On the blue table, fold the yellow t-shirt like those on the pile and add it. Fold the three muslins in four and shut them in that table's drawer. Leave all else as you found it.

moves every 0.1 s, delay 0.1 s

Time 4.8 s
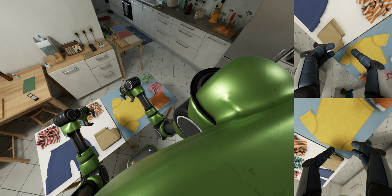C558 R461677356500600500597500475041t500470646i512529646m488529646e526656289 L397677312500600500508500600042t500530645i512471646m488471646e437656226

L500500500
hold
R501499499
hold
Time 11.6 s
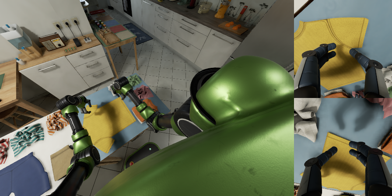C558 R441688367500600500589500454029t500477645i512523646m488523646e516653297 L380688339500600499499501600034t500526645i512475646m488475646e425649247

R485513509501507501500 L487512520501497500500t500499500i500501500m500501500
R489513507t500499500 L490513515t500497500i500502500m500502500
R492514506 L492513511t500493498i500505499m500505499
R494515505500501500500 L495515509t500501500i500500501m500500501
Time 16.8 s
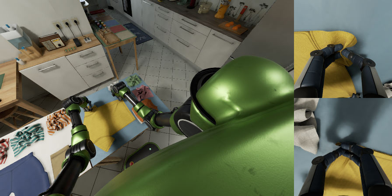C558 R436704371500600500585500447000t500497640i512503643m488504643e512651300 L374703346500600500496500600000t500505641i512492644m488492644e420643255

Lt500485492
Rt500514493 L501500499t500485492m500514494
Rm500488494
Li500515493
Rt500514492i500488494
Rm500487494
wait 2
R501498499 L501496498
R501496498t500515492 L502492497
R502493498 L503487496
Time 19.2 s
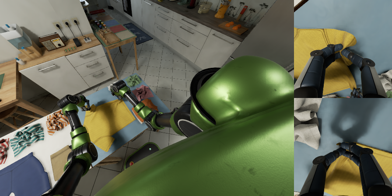C558 R437698370499600501585501447000t500498641i512503644m488504644e513652298 L376693342499600501496499600000t500505641i512491645m488492645e423646251

R505494492504500503500 L513480485504498502500
R505494492504500503500 L515479484504498503500
R505494492504500502500 L516479484504498503500
R506494491504500502500 L516481483504498503500
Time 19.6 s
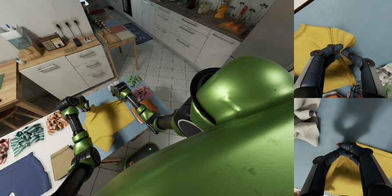C558 R438696368496600506585506448000t500498641i512503644m488504644e516654295 L380687339497600506493494600000t500505641i512491645m488492645e427650245

R506495491504500502500 L516485482504499502500
R506496491504500503500 L516489481504499502500
R506498492505500503500 L516494481505498502500
R506500491506500504500 L516498481505498503500
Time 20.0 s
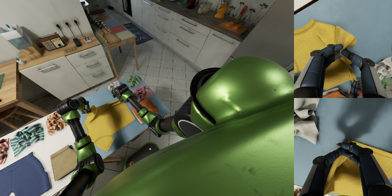C558 R439695365494599510585511448000t500499641i512503644m488504644e520656291 L385681333493599511492489599000t500505641i512491645m488492645e432654238

R506501491506500504500 L517501479506497503500
R507501491506500504500 L518503478506498503500
R507501492506500504500 L518504477506498503500
R507501492506500504500 L518505477506498504500
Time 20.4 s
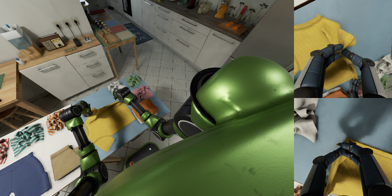C558 R441695363489598517584518449000t500499641i512503644m488504644e524658286 L390681327490598517490482598000t500505641i512492645m488493645e438657228

R507502491506500504500 L518507477507497504500
R507502491506500504500 L517508477507497504500
R507503491506500504500m500486493 L517508479507498503500
R506503492507500504500 L515508480506498503500
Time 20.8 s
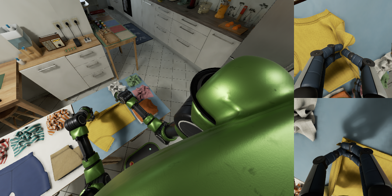C558 R443696360485596523583525450000t500499641i512503644m488504644e530659281 L395684320485596524488474596000t500505641i512492645m488493645e445659216

R506503493506500504500 L514510482506498503500t500484491
R506504493505500503500 L513512483505498503500
R506504493505500503500 L513515483505498502500
R506505492504500503500 L512518484505498502500
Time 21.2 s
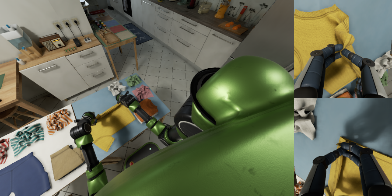C558 R445697359481594530582532452000t500499641i512503644m488504644e534660277 L400687314481594530487467594000t500505641i512492645m488493645e450660205

R506506492504500503500 L512520484505498502500
R506507493504500502500 L511521485504498502500
R505507494504500502500 L510521486504499502500
R504506494504500503500 L509520488504499502500
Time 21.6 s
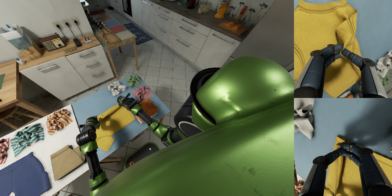C558 R446699356478591534581537454000t500499641i512503644m488503644e538660273 L403693309478591535485462591000t500505641i512492645m488493645e455659196

R504505495504500503500 L508517490505499502500
R503504495504500503500i500487494 L507513491505498502500
Rt500514492
R501501498502500501500
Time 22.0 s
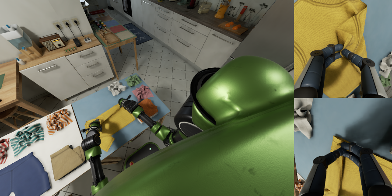C558 R447701355476589538580541456000t500500641i512503644m488503644e542660271 L406699306476589539485457589000t500505641i512492645m488493645e457657190

hold
hold
hold
R501499499
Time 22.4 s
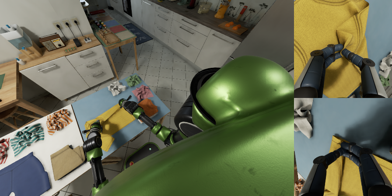C558 R447701355475588540579542456000t500500641i512503644m488503644e542660270 L406700305475588540484456588000t500505641i512492645m488493645e458657188

Lt500486493i500513494m500512494
Rt500508496i500492496m500492496 Lt500490495i500510496m500509496
Rt500497501i500501500m500501500 Lt500492497i500508497m500507497
Rt500490504i500507502m500507502 Lt500494498i500506498m500506498
Rt500490504i500507502m500507502 Lt500496499i500505498m500505498
Lt500497499i500505498m500504498
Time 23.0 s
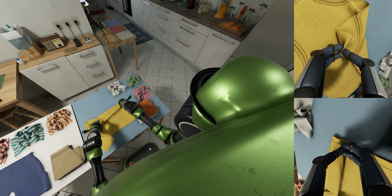C558 R447701355475588540579542456000t500497642i512504645m488504644e542660270 L406700305475588540484456588000t500505642i512491645m488492645e458657188

Rt500494501i500506501m500506501 Lt500498500i500504499m500503499
R501498499m500504501 L500499499t500500501i500502499m500501499
R501497499t500495500i500505500m500505500 L500498499t500506502i500497501m500496501
Rm500504500 Lt500511502i500493501m500492501
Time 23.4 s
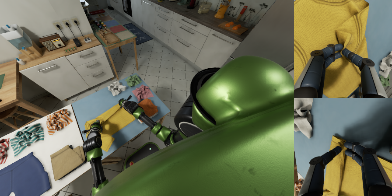C558 R447701355475588540579542456008t500487645i512512646m488512646e542660270 L406700305475588540484456588000t500506643i512491645m488492645e458657188

R500497499t500495500i500504500m500504500 L500497499t500510502i500494501m500494501
R500497500t500496500i500504500m500504500 L500497499t500510501i500492501m500492501
R500496500t500495500i500505500m500504500 L500497498t500505500i500496500m500496500
R501496499t500496500i500505500m500505500 L500496498t500506500i500493500m500493500
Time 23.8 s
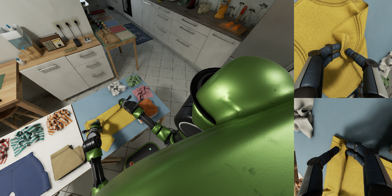C558 R447700355475588540579542456018t500482645i512517646m488517646e542660270 L406699305475588540484456588015t500517645i512484646m488485647e458657189

R501495499t500496500i500504500m500505500 L500496498i500496500m500496500
R501495499t500496500i500504500m500505500 L500496499t500506500i500493500m500493500
R501495499 L500496499
R501494499498499498500 L501494499498502500500i500497500
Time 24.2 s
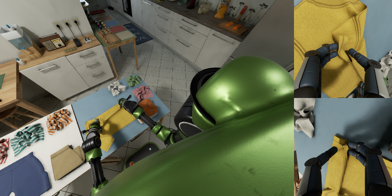C558 R448699355475588540579542456028t500477645i512522646m488522646e542660270 L406698305475588540484456588028t500523645i512478647m488478647e458657188

R501491498496498497500 L502491498495504499500
R502488497495497496500 L503488496493505498500
R503485496495497495500 L505485494492505498500
R504483494494497495500 L506483492492505498500
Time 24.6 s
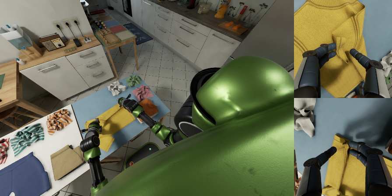C558 R448697354477590536581539456032t500475645i512524646m488524646e541660271 L406696304477590537487460591034t500526645i512475647m488475647e458657190

R505482492494497495500 L507481491493506498500
R506482491494497495500 L508481491493506498500
R506482491494497495500 L508482490492506498500
R506483490494497495500 L509483490492507498500
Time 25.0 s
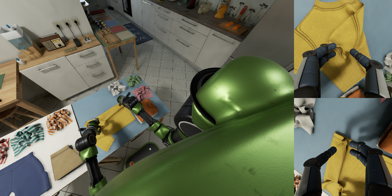C558 R449691352481594530585531457032t500475645i512524646m488524646e540660272 L408691302481593530492468594034t500526645i512475647m488475647e457658191

R507483488493496494500 L509484488492509497500
R510484485493495494500 L510484486491511496500
R512483482493495494500 L511483485491511496500
R514482480493495494500 L512483483491511497500
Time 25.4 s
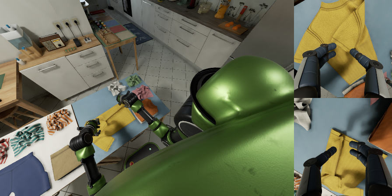C558 R452686348486596522588523459032t500475645i512524646m488524646e538660274 L411685298487596523500477597034t500526645i512475647m488475647e456658194

R514482478493495494500 L513483482491511497500
R514483477492495494500 L514484482492511497500
R514484477492495494500 L513485482492511496500
R513485479492495495500 L512486483491511496500
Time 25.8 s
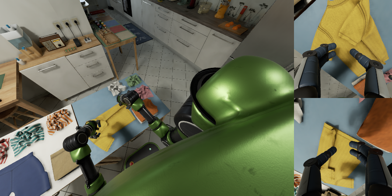C558 R456680341491599514592514463032t500475645i512524646m488524646e538660274 L415680292492599514512486598034t500526645i512475647m488475647e456659196

R513487481493495495500 L511487485491511496500
R511489484493495494500 L509489488491511497500
R508491487493495494500 L508491490492511497500
R505494492 L505494494494508498500
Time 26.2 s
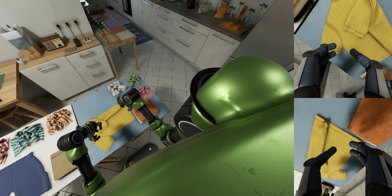C558 R460676335496600505594505467032t500475645i512524646m488524646e537660275 L419676287498600505524495597034t500526645i512475647m488475647e454659199

R503497495
L501499498
hold
hold
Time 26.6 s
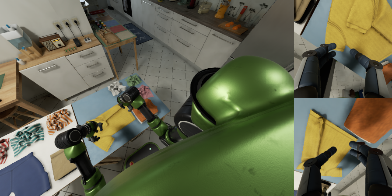C558 R462675332500600501595500470032t500475645i512524646m488524646e535660276 L420674285500600500531500595034t500526645i512475647m488475647e453659202

hold
R501503497500501500500 L501504496500498500500
R502507494 L502508491500496500500
R504512490500502500500 L504512486500494500500
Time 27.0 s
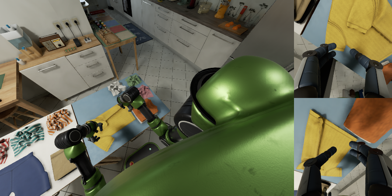C558 R462675332500600500595500470032t500475645i512524646m488524646e535660276 L420675285500600500530500595034t500526645i512475647m488475647e453659202

R505515487500502500500 L505515482500493500500
R506518485500502500500 L505518479500493500500
R506520484500502500500 L505520477500493500500
R506522484500502500500 L505522476500494500500
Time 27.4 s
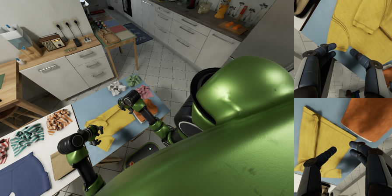C558 R463680329500600500595500468032t500475645i512524646m488524646e540660272 L421679280500600500523500597034t500526645i512475647m488475647e457658195

R506523484500502500500 L506523476500494500500
R506523485500502500500 L506523478500493500500
R506522486500502500500 L506522479500493500500
R505521489500502501500 L505521483500493500500
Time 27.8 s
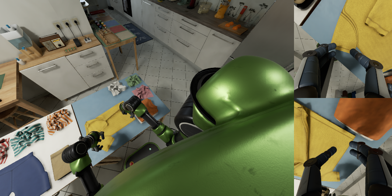C558 R464686324500600500594500466032t500475645i512524646m488524646e545659268 L422686274500600500517500599034t500526645i512475647m488475647e464655185

R504519491500502501500 L504519486500494500500
R504518494 L503517491
R503516496 L503516494
R503516498 L503516495500499500500
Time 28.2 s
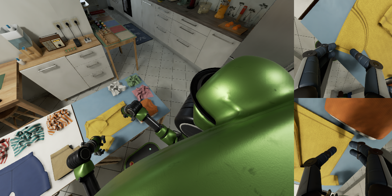C558 R466694321500600500593500463032t500475645i512524646m488524646e550659265 L424694268500600500509500600034t500526645i512475647m488475647e468652179

R503515498 L503516496
R503514499 L502514497
R503513499 L502513497
R503511499 L502511497
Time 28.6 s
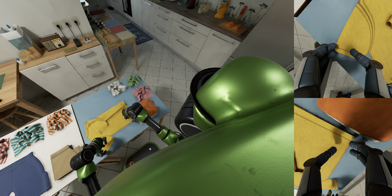C558 R467699320500600500593500463032t500475645i512524646m488524646e552658264 L425699267501600500508500600034t500526645i512475647m488475647e469651177

R502509499 L501509498
R502505500
R501502500
hold
